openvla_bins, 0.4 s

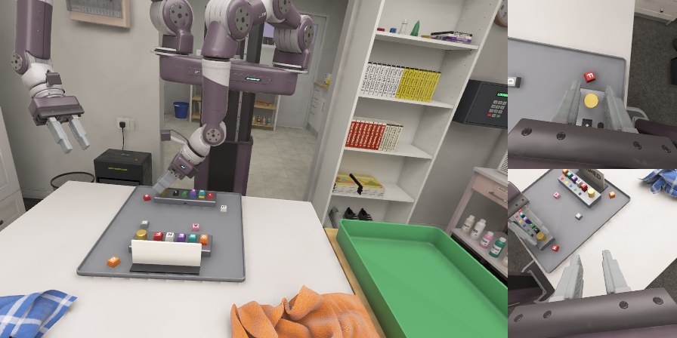R -438 -58 660, 46 89 2, -51 28 -82, 31. L -267 45 777, -72 65 24, -6 -40 91, 35. Base. Camera 433, 13 -91 -39

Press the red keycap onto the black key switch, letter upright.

128 128 128 128 128 128 84 121 118 123 113 168 121 83 128 128 128
